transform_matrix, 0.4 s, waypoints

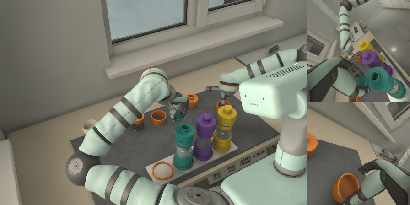R 558 -268 63, 0 0 -100, 65 -76 0, 81, tips 12 -8 104, 18 86 105, 3 87 106. L 402 80 256, 1 0 -100, -28 96 0, 24, tips 13 -19 104, 17 -55 106, 3 -56 105. Base. Camera -157 447 886, 68 -34 -65, -46 -89 -3
right matrix: 0.763 0.646 0.000 0.558 0.646 -0.763 -0.001 -0.268 -0.001 0.000 -1.000 0.063; gripper: 0.081; thumb: 0.012 -0.008 0.104; index: 0.018 0.086 0.105; middle: 0.003 0.087 0.106
left matrix: -0.959 -0.284 0.008 0.402 -0.284 0.959 0.004 0.080 -0.009 0.001 -1.000 0.256; gripper: 0.024; thumb: 0.013 -0.019 0.104; index: 0.017 -0.055 0.106; middle: 0.003 -0.056 0.105
base: 0.000 0.000 0.000

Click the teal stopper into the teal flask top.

right matrix: 0.768 0.640 0.003 0.559 0.640 -0.768 0.005 -0.269 0.005 -0.002 -1.000 0.064; index: 0.018 0.086 0.106
left matrix: -0.939 -0.344 0.004 0.386 -0.344 0.939 -0.002 0.063 -0.003 -0.003 -1.000 0.248; gripper: 0.010; thumb: 0.014 -0.028 0.102; index: 0.017 -0.047 0.104; middle: 0.004 -0.055 0.105
